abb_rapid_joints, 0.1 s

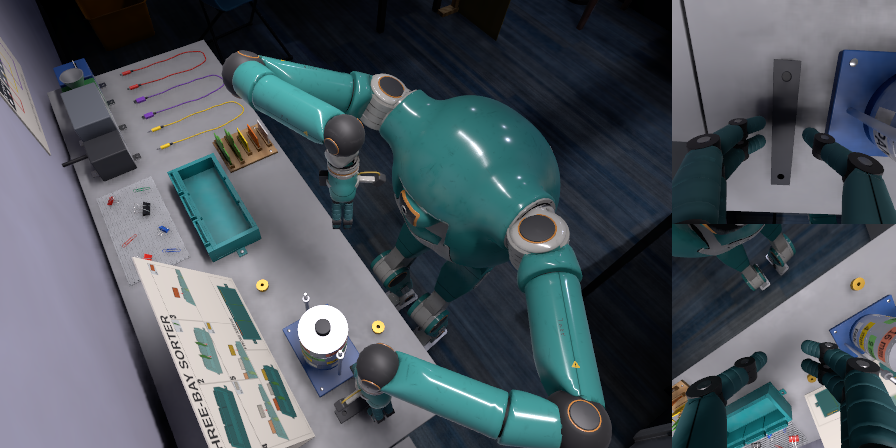R joints 130 60 -62 128 120 -97 48, 320 -79 217, 0 -1 -100, 59 81 0, 37, tips 0 -27 146, 12 27 147, -12 27 147. L joints 102 77 -75 113 -88 82 -35, 478 232 32, 0 0 -100, -9 -100 0, 40, tips 0 29 146, 12 -28 147, -12 -28 147. Torso joints 381. Base. Camera 648 342 1007, -32 -43 -84, -81 59 0
T_ROB_R: MoveAbsJ [129.6,59.5,-61.6,128.4,120.1,-96.5,48.0], vmax, fine, tool0;
T_ROB_R: g_MoveTo 36.9;
T_ROB_R: Set_thumb [0.0,-27.3,145.5];
T_ROB_R: Set_index [11.5,26.7,146.7];
T_ROB_R: Set_middle [-11.5,26.6,146.7];
T_ROB_L: MoveAbsJ [102.2,76.6,-75.4,113.5,-87.7,82.0,-35.1], vmax, fine, tool0;
T_ROB_L: g_MoveTo 39.8;
T_ROB_L: Set_thumb [0.0,29.1,145.6];
T_ROB_L: Set_index [11.5,-27.9,146.6];
T_ROB_L: Set_middle [-11.5,-27.9,146.6];
Set_torso [381.1];
Set_base [0.0,0.0,0.0];

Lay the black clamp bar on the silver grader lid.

T_ROB_R: g_MoveTo 37.3;
T_ROB_R: Set_thumb [0.0,-27.4,145.5];
T_ROB_R: Set_index [11.5,26.8,146.6];
T_ROB_R: Set_middle [-11.5,27.0,146.6];
T_ROB_L: MoveAbsJ [100.7,76.1,-75.9,113.3,-89.3,80.7,-34.8], vmax, fine, tool0;
T_ROB_L: g_MoveTo 40.0;
T_ROB_L: Set_thumb [0.0,29.3,145.4];
T_ROB_L: Set_index [11.5,-28.1,146.3];
T_ROB_L: Set_middle [-11.5,-28.1,146.3];
Set_base [-0.1,-0.1,0.0];
